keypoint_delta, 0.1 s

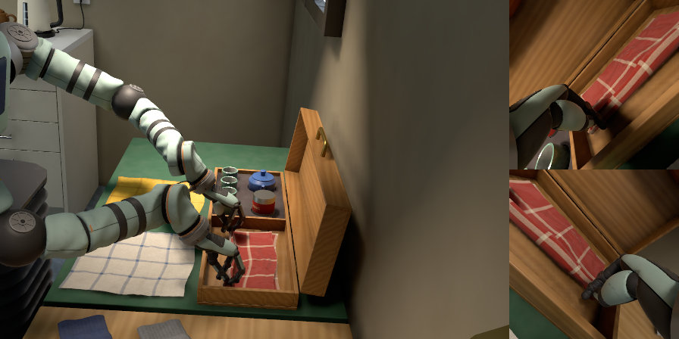R -14 670 978, 6 100 0, 100 -6 1, 0, tips 9 47 99, 17 31 101, 3 56 104. L -16 670 1182, 8 100 0, -100 8 -1, 0, tips 8 -46 102, 17 -32 101, 3 -55 104. Base. Camera 1483, 3 40 92, 100 -8 0

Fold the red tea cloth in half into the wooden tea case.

R500500500t504483504i502522506m501500501 L500500500t505514502i502482505m500500501 B500500500
